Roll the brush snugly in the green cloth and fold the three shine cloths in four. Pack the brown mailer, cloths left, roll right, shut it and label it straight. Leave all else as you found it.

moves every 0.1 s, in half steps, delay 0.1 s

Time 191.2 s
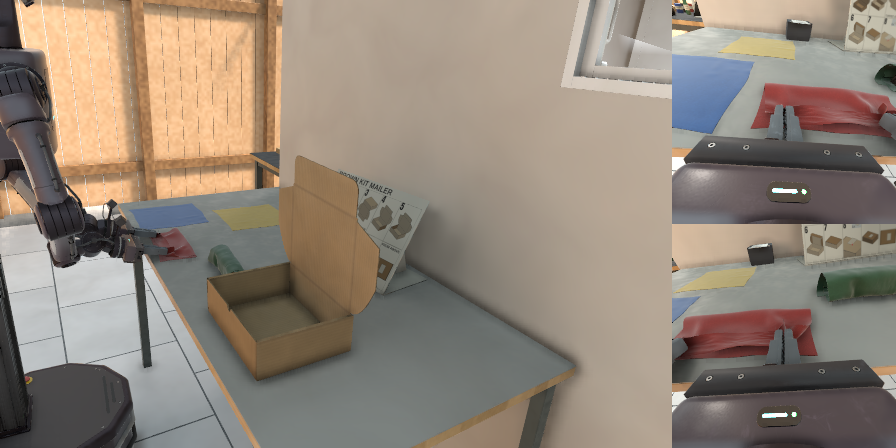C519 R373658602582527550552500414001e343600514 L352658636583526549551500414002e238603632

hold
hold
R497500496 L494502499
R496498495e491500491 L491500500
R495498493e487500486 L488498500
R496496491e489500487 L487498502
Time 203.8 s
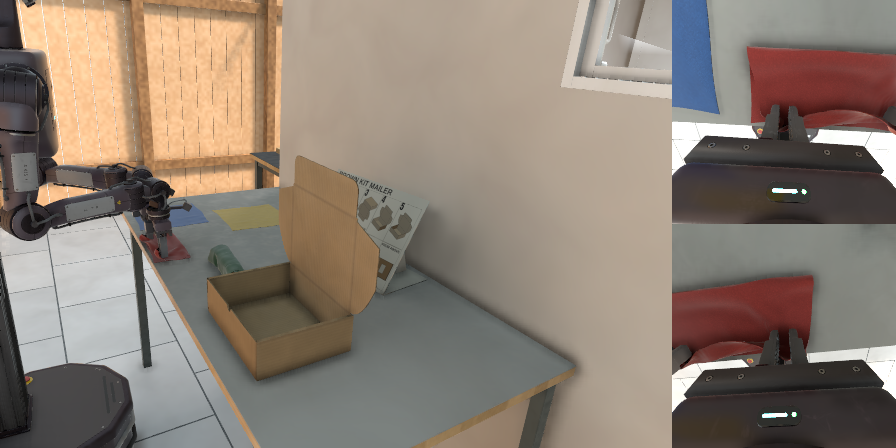C519 R371660598504600502551500414014e313607523 L347660631504600502551500414012e257607637

R470500484506500494500 L474500488505500491500
R470500484505498491500 L474500488505500491500
R471500482506498489500 L473502487505500491500
R471502482505500491500 L475500487505500491500
R470502484505502491500 L473500487505500491500
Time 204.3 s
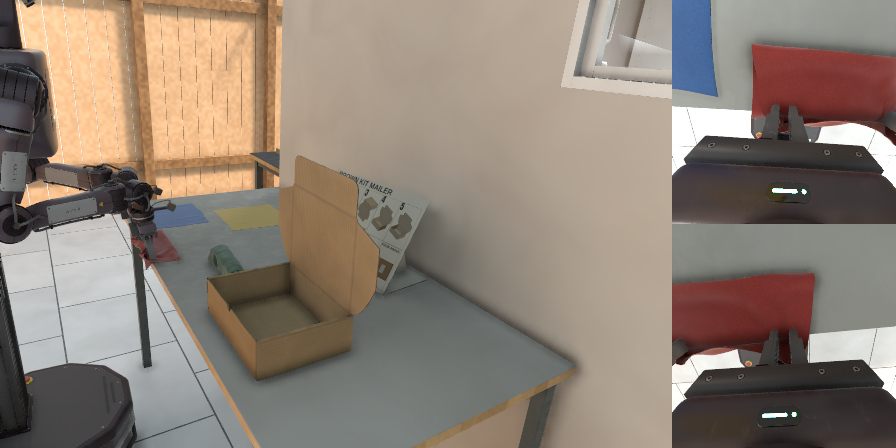C519 R363660593512599507552500415014e310603510 L340661628511599507551500414012e248605642

R472500485506500489500 L474500488506500489500
R476496485507500488500 L476496489507500488500
R478488486510500485500 L479488489510500485500
R480480487511500483500 L479480489511500483500e515472597
R487476491509500484500 L485474494509500484500
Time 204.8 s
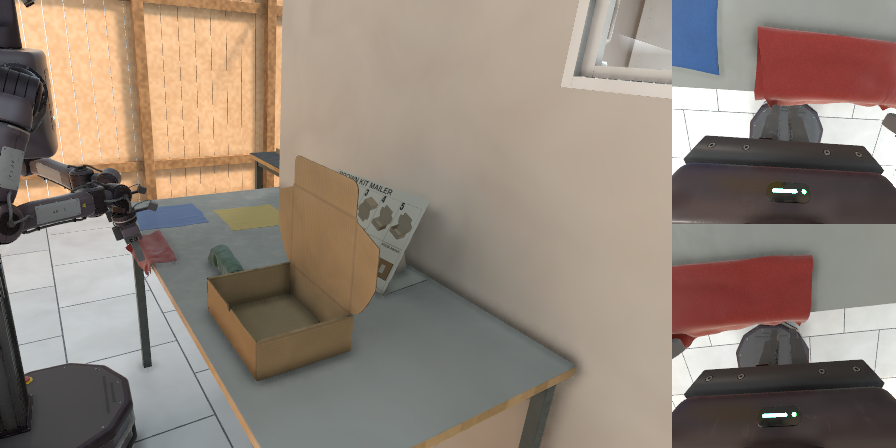C519 R356659589523596514552500414014e320596494 L334659625523596514551500414012e246600659

R496476495507500488500 L491474500507500488500
R499476497 L496476503504500493500
R501476498502500496500 L497478505502500496500
R504478500502500496500 L500478504501500498500
R508478502 L503478506501500498500
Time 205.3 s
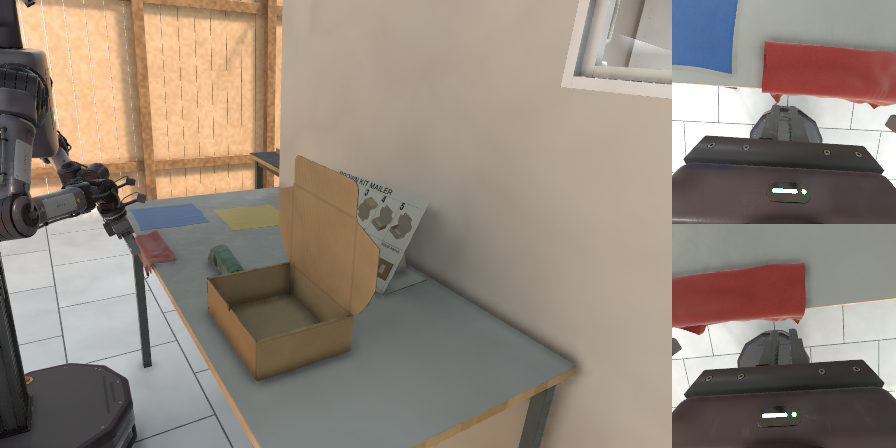C519 R356653588531593519551500414014e332592489 L333653626531593519551500414012e253594672

R511478504501500498500 L510478507501500498500
R515478506 L511478508501500498500
R519480508501500498500 L514480512501500498500
R518482510501500498500 L514480512501500498500
R519482508501500498500 L517482511501500498500
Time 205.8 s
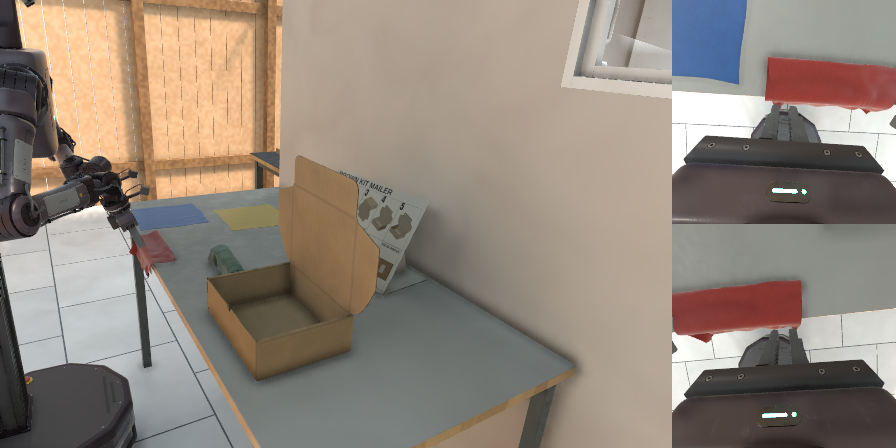C519 R360647589533592520551500414014e330593491 L336647629533593519552500414012e255594674

R519482508501500498500 L517484514
R511490506501500498500 L510490507501500498500
R504496502
R500498500
hold
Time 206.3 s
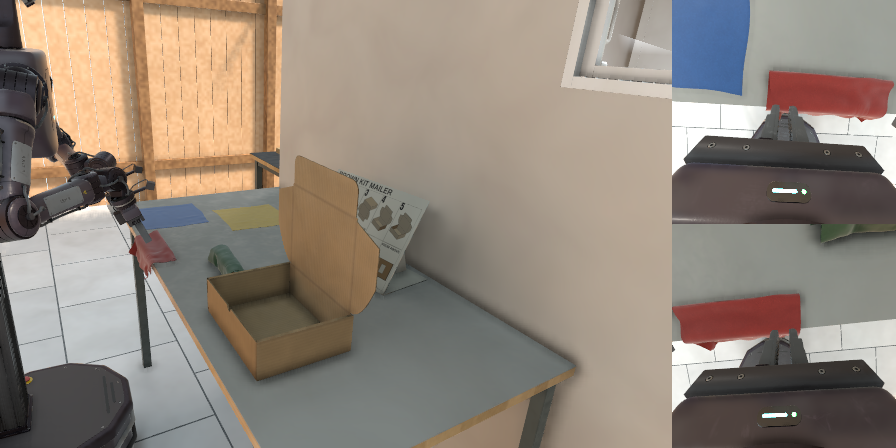C519 R364644591533592520551500414014e329594492 L339644631534592520551499414012e255594673

hold
hold
hold
R504504509497500505500 L508502502497500505503
R513508518494500511503 L517508507494500511504
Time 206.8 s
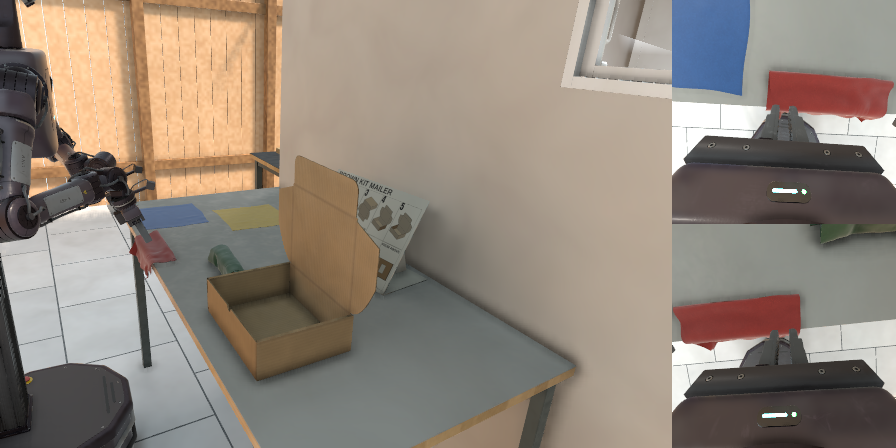C519 R364644591533592520552500414014e326596494 L340644631533592520551500414012e254595670

R515514519490500515500 L519514511491500516500
R517518519489500517504 L521516511490500518500
R517520519488500518500 L521522511489500519500
R515524518489500519500 L519524511489500519503
R513526514489500519500 L515526506489500519500
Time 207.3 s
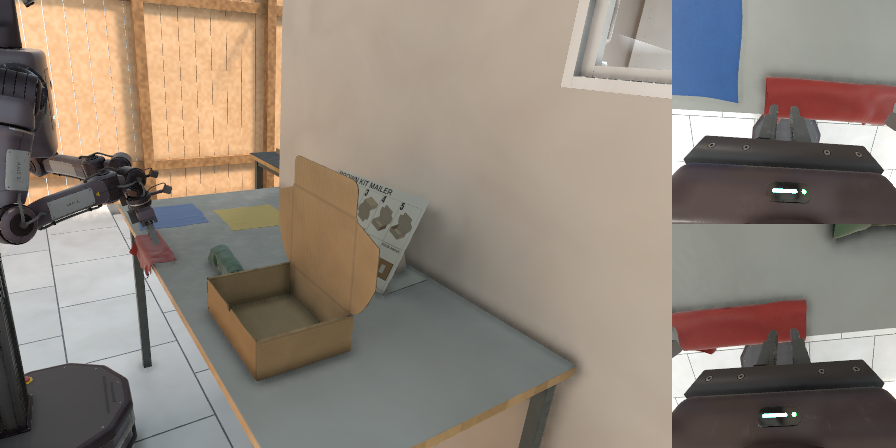C519 R369649597518598511552500414018e315605514 L346649634518598511552500414019e254605649

R509526509488500518500 L511526504490500518500
R506526506490500515500 L507528504491500516500
R505528503493500512500 L505530503493500512500
R504528502495500509500 L505528503495500509500
R502524501496500507500 L504522502496500507500
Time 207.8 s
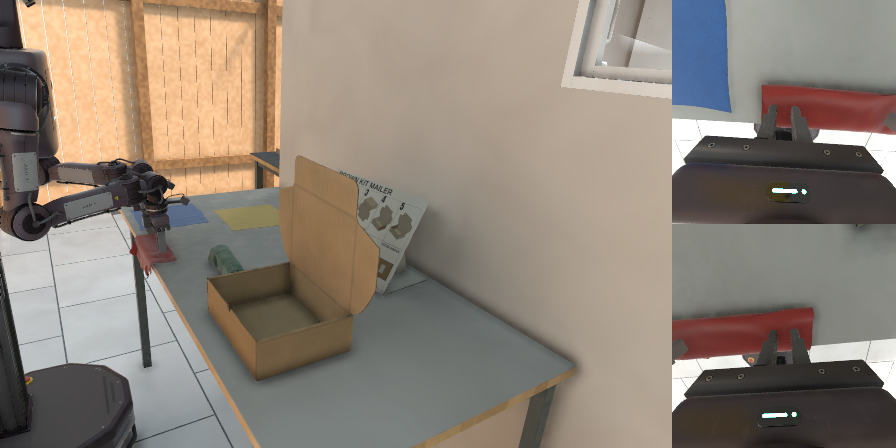C519 R371657599503600502552500414018e315607527 L348658635503600502551501414019e261607638

R500514500 L500512500
L498504499
L497500501500500500500
hold
hold
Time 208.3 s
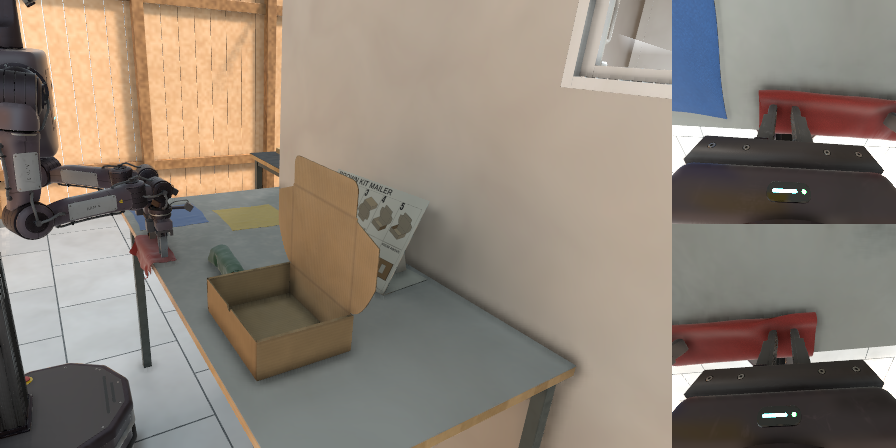C519 R371660599500600501552500414018e315607528 L349660635500600501551501414019e262607637

hold
L498500499
L498502499
R498500499 L498502499
L498502499
R500500500 L500502500
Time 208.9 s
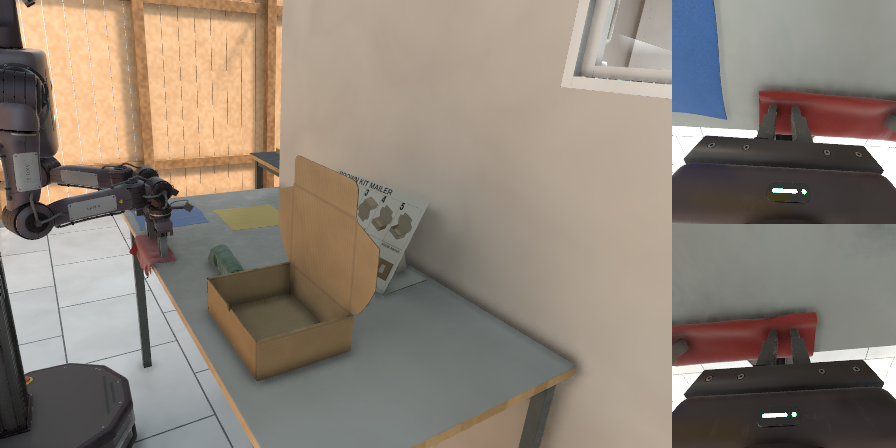C519 R372660599500600501552500414018e315607528 L349661635500600501551501414019e262607636

R507500504 L507502504
R514498508 L514502508
R518498512 L517502511
R518500512 L517502511
R518500510 L517502511
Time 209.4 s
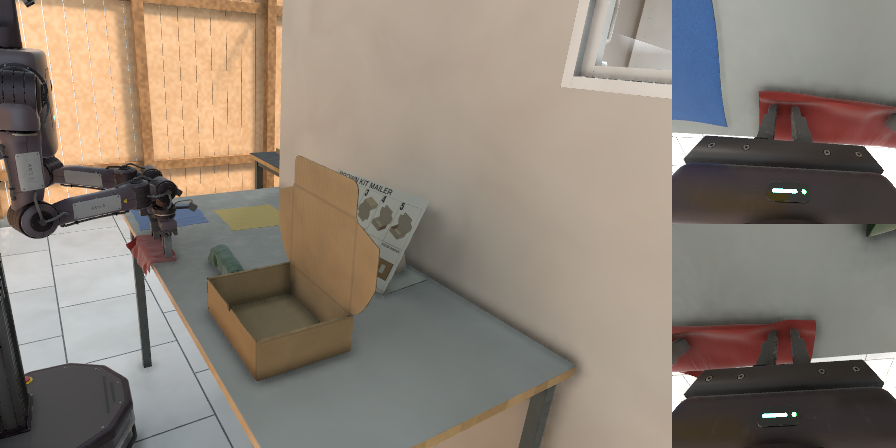C519 R375660601500600501552500414018e318607532 L353661638500600501551501414019e265607635

R518500510 L517502511
R517500511 L517502511
R517498511 L517500511
R517500511 L517502511
R516500509 L516502509
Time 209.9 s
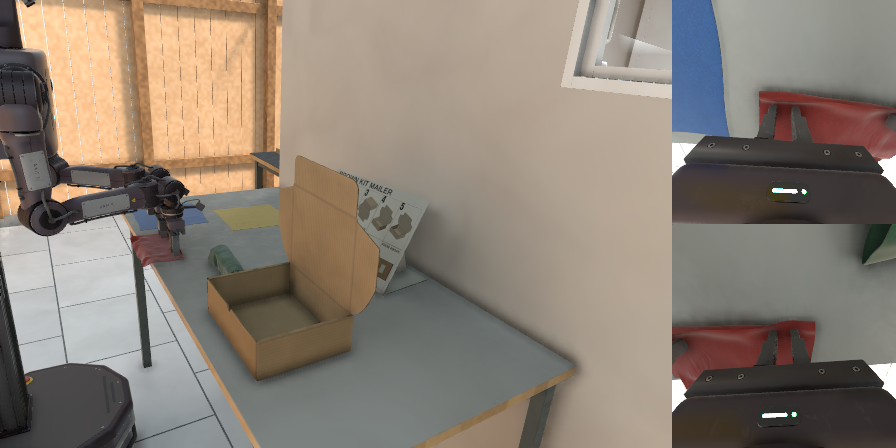C519 R381661605500600501552500414018e321607536 L358661641500600501551501414019e270607635

R509498505 L511500506
hold
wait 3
R498500499
hold
R498500499
